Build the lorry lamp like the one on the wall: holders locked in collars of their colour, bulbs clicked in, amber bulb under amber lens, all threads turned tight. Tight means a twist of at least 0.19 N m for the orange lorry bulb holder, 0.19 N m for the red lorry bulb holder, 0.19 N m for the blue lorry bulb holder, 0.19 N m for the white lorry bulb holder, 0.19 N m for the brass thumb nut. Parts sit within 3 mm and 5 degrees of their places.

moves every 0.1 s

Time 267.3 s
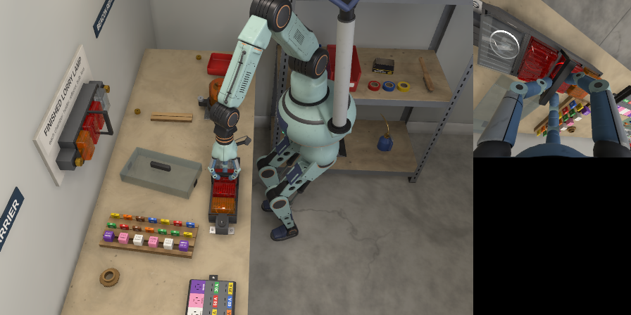C550 R491807489499599485494485401028t500492646i523517647m477518647e528683547

R500507500
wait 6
Rt500499501i500498500m500498500
R500500500t500501500i499500500m501500500
R500500499t500498500i502501500m498501500
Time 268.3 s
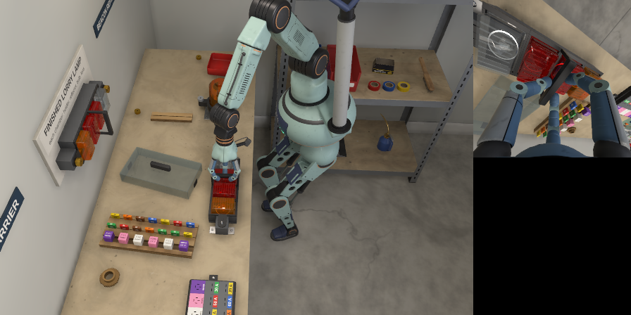C550 R491809489499599485494485401029t500491646i523518647m478518647e527683547

R500500498t500496499i504502500m496502500
R500499497t500486500i508502500m492502500
R499497496t500481500i505500500m495499500
R499489498t500487501i501497500m500496500
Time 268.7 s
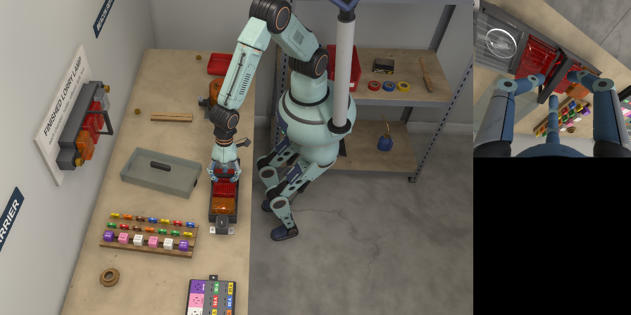C550 R491808487499599485494485401047t500475646i529519647m471519648e527684546

R496481504500499500500t500495500i496495499m505495499
R484483519501495500500i495495499m505496499
R470491533502489500500i496497500
R463497540502486500500
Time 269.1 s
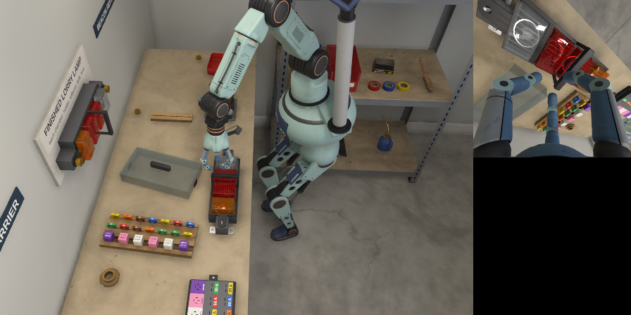C550 R482802497501599486505486401040t500473646i524514646m476515647e527681552

R462500541502486500500t500500501m501499500
R463502541502486501500i499499500
R464503542503486501500
R463503542503486501500
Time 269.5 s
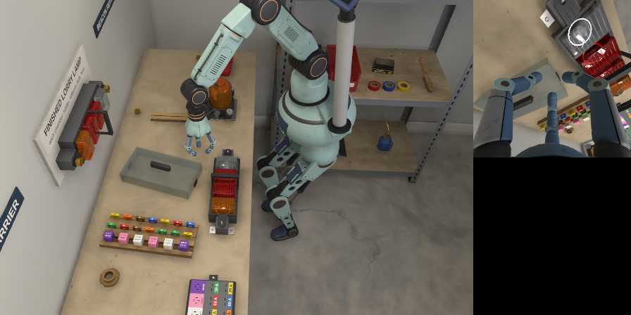C550 R466803515503599489526489404038t500473647i523514647m477514647e520683558

R462504542502486501500
R462504542502486501500
R463505541503486501500
R463505541503485502500
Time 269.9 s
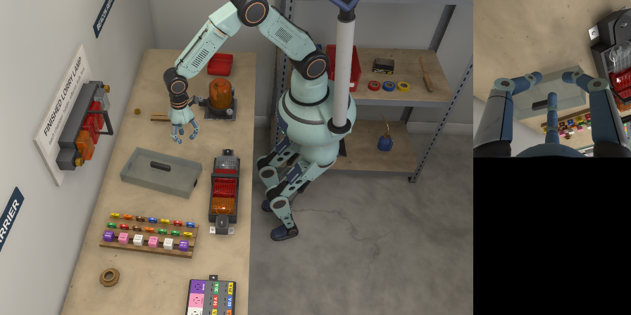C550 R450805533504600492545491411038t500473647i523513647m477514647e511687564

R463506542503485502500
R463505542502486501500
R463505541502486501500
R463506542502486502500
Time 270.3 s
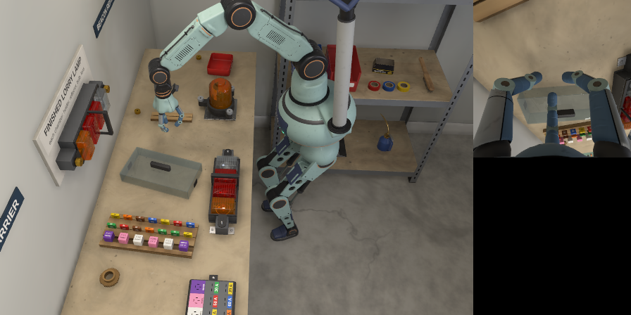C550 R434807552504600496564494423038t500473647i523513647m477514647e502694570

R463507541502486502500
R463507542502486502500
R463507541502486502500
R464508541502486502500
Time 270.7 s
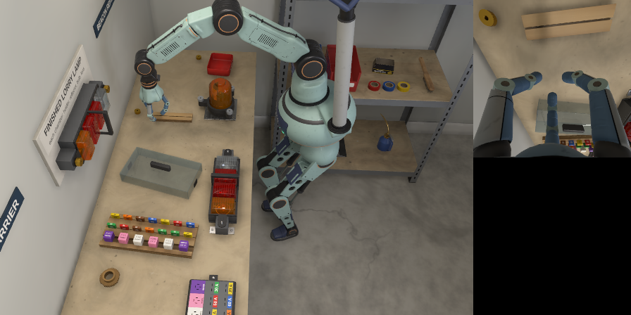C550 R418810570502600498579497439038t500473647i523513647m477514647e493704577

R464509541502487502500
R464509541501490502500
R464510541501493502500
R464512541
